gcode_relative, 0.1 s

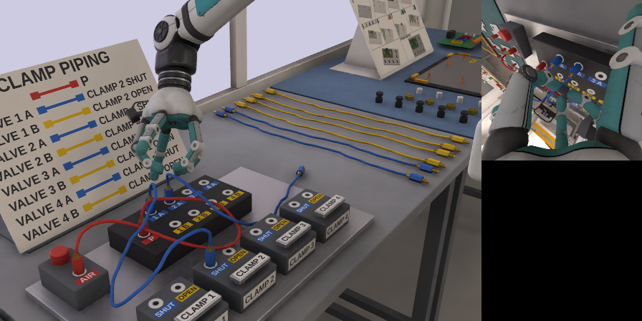R 634 276 113, -37 51 -78, -75 -66 -8, 18, tips 0 -17 133, 112 -37 129, 10 14 133, -10 14 132, -113 -37 129. Base. Camera -2 843 558, 57 -69 -45, -77 -64 -1

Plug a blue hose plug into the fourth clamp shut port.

G91 G1 X-0.4 Y0.2 Z9.7 A-2.2 B-0.6 C1.2 S18.4
M100 (thumb) 0.0 -1.0 0.0
